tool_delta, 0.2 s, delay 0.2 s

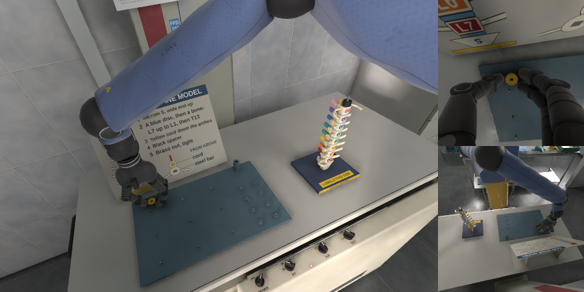R -278 585 408, 0 100 0, 98 0 20, 28, tips 0 -26 176, 15 24 178, -15 25 178. Base. Camera 616, -6 67 74, 100 9 0

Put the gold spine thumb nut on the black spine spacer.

R499500501500500500478t500506500i500494500m500493500 B500500500
